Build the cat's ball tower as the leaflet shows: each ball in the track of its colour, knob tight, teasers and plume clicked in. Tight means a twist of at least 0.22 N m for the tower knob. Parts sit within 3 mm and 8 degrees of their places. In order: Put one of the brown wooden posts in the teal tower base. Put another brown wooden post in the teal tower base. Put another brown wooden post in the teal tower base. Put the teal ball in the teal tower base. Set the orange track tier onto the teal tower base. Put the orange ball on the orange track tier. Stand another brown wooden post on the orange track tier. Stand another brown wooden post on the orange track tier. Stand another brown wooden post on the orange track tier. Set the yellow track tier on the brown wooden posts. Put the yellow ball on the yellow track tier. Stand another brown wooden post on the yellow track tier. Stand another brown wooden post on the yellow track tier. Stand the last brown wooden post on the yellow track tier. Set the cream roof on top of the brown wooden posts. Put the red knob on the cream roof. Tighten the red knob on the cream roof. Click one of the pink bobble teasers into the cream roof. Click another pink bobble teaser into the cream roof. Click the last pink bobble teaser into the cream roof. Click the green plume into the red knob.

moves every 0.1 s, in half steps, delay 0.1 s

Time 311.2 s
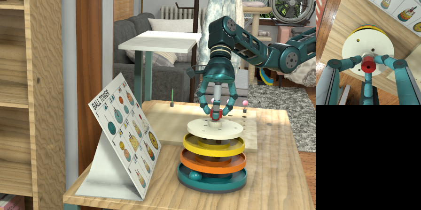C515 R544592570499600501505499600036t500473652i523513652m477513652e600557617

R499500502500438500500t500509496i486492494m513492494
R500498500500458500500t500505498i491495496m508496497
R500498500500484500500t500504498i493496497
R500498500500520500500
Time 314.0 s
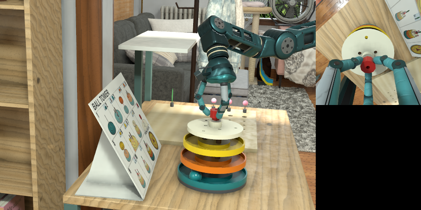C515 R544593570500600501478499597029t500477651i520511651m480511651e597550617

R501498498500598500500t500507498i490494496m510494496
R501498498500608500500t500503499i496498498m504498498
R501498498499604502500t500499500i501500500m499500500
R501498498499540502500
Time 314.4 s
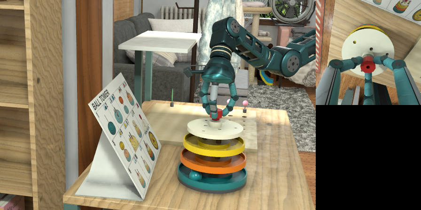C515 R544593570501600500541499591030t500476651i520512652m480511652e603563616

R500498500502458501500t500498500i501501500m499501500
R497500501502406501500t500498500i501500500m498501500
R497500501500394500500t500498501m500500501
R499500502500406500500t500501500i497498499m503499499
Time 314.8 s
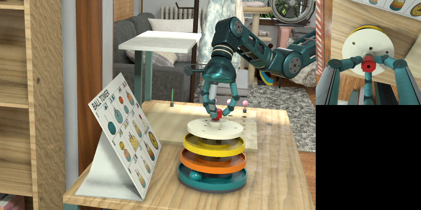C515 R544592570499600501531500595034t500474652i522513652m479512652e602562616

R500498500500422500500t500506498i492495497m509495497
R500500500500432500500t500510497i487493495m514492494
R500500500498448499500t500509497i488493495
R498498499498474499500
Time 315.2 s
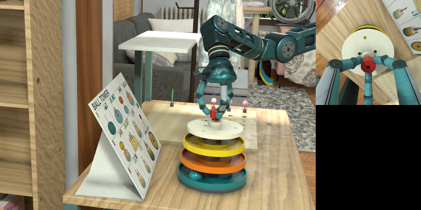C515 R544592570499600501473499596030t500476651i521512651m480511652e597549617

R498500499500506500500
R501500498500538500500
R501500498500562500500
R500500500500578500500
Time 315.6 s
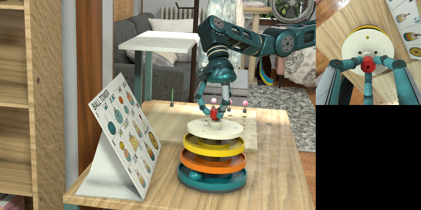C515 R544592570499600500472500596029t500477651i520512651m480511652e596548617

R500500500500594500500
R500500500500606500500t500504498i494497497m507496497
R500500500499610502500t500501500i499500500m501500500
R499500497499570502500t500499500i501500500m499500500
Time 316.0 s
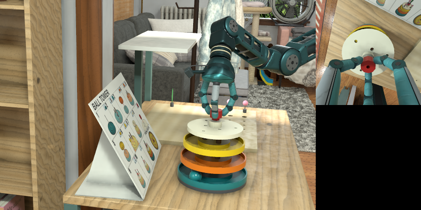C515 R544592570500600500534500594029t500477651i520512651m480511652e602562616

R498500499500488500500t500499500i501501500m499501500
R500500500503422499500t500498500i502501500m498501500
R499500502502394501500t500498500
R500500500500398500500t500500501i499500500m501499500
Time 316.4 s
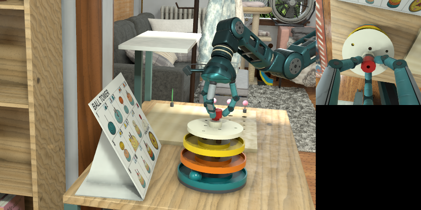C515 R544592570500600501539499592034t500475652i522513652m479512652e602563616

R500498500498414499500t500505499i494496498m507496498
R500498500498430499500t500509497i488493496m513493495
R498498499498440499500t500510496i487493495m514492494
R498498499500462500500t500507497i491495496m510494495
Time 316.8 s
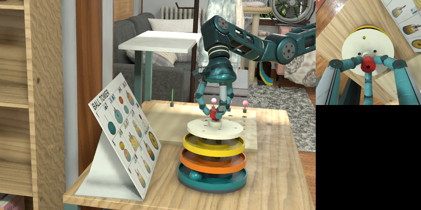C515 R544593570499600501477499597030t500476652i521512651m480511652e597550617

R501498498500492500500i491495496
R501498498500528500500t500507497i490494495m511493494
R500500500500554500500t500508497i489494495m512493494
R500500500499572502500
